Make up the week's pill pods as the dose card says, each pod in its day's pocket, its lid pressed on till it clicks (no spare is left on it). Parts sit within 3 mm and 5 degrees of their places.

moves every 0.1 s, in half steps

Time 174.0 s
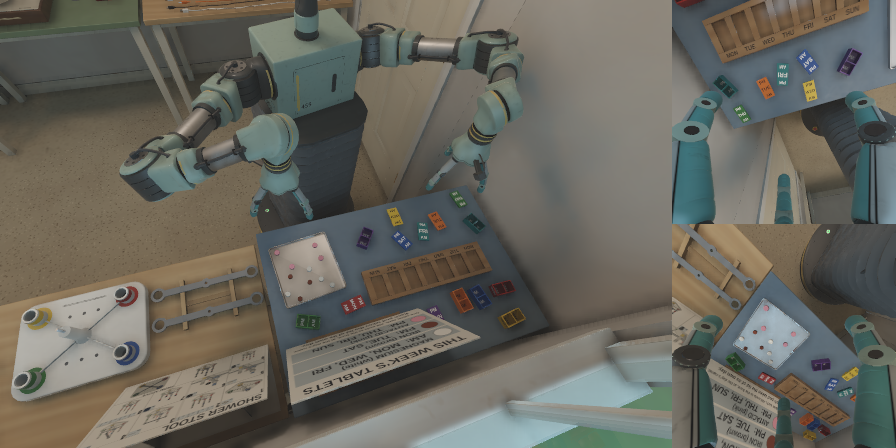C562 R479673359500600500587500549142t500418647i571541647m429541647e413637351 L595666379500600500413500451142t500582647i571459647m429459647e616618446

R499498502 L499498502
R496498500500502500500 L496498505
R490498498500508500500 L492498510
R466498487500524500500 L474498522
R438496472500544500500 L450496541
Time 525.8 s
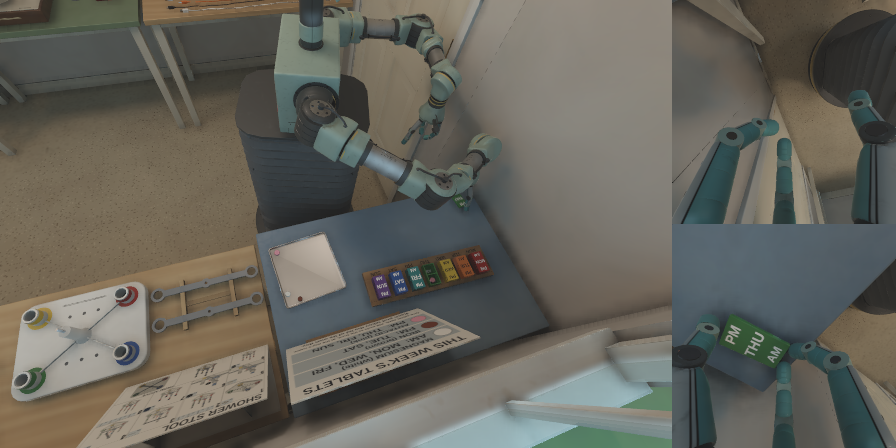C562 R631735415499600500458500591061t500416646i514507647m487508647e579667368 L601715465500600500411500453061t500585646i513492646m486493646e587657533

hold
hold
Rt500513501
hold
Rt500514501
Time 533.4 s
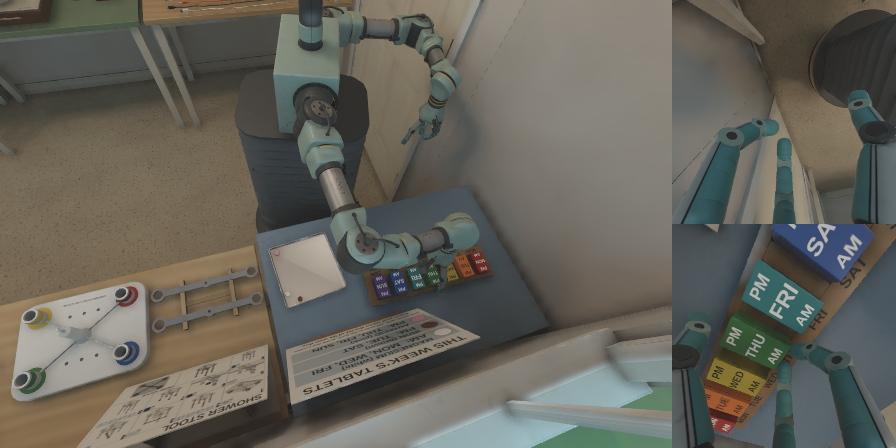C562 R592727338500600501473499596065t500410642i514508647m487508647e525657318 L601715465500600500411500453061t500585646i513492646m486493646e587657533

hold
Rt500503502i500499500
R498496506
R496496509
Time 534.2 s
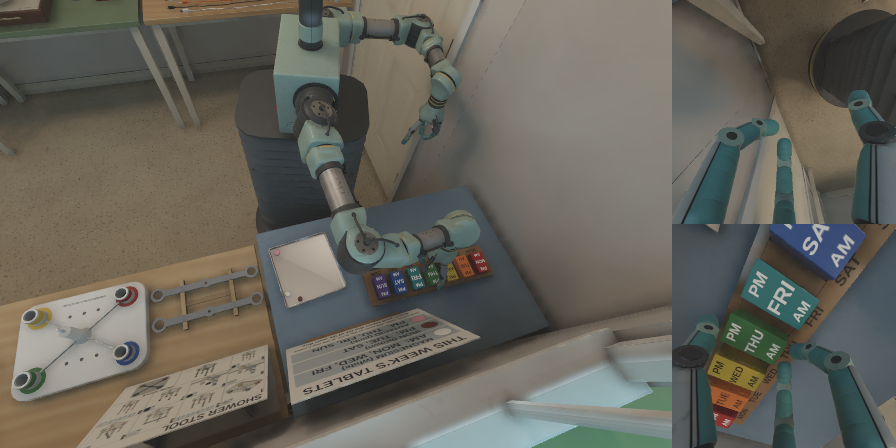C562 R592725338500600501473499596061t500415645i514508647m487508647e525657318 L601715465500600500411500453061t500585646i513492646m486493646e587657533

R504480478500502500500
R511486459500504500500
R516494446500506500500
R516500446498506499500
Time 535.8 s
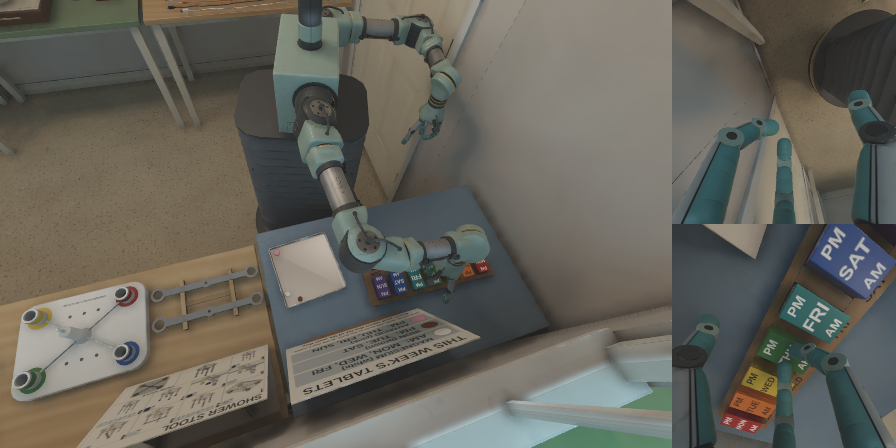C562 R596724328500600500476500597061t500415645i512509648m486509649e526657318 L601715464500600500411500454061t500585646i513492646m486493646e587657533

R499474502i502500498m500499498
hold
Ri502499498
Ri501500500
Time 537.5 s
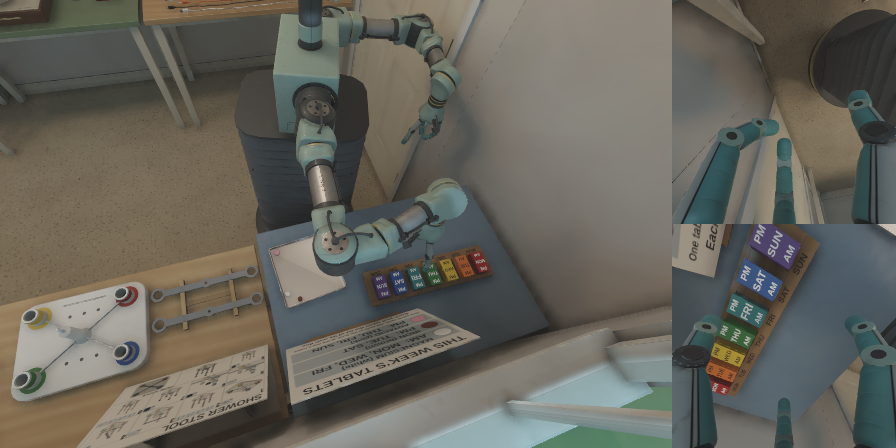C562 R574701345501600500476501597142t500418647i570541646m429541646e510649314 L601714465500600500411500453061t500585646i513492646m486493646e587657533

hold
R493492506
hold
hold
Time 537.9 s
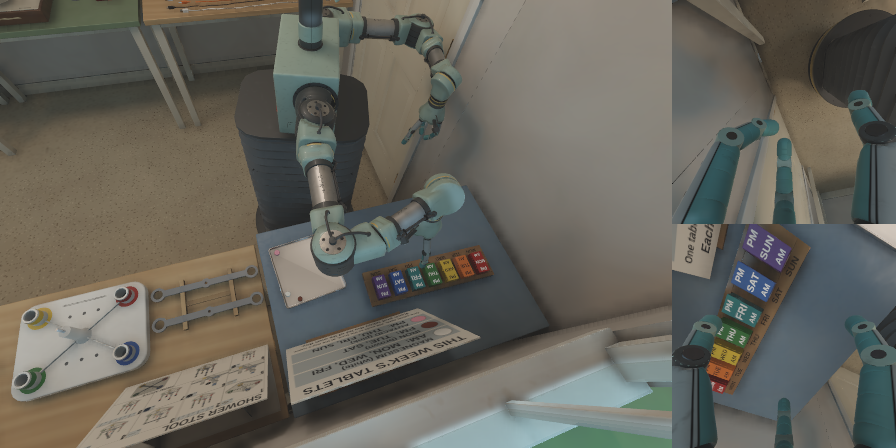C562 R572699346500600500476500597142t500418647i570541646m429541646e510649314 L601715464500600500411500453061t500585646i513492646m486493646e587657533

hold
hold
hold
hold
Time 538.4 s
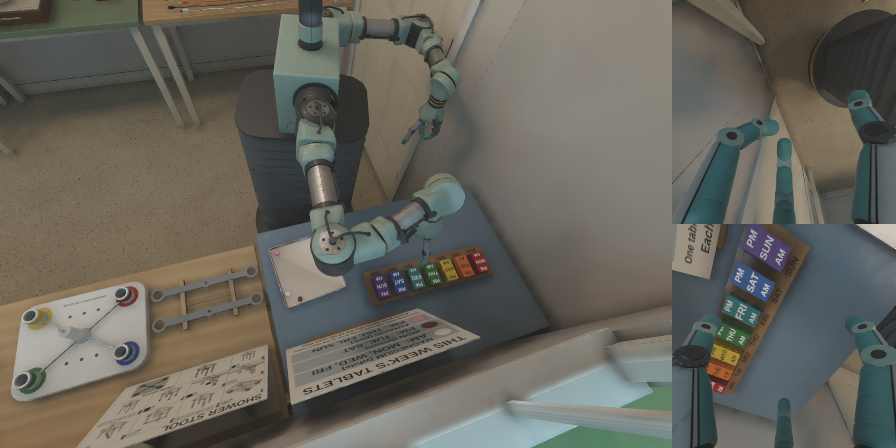C562 R572699346500600500476500597142t500418647i570541646m429541646e510649314 L601715465500600500411500453061t500585646i513492646m486493646e587657533

done
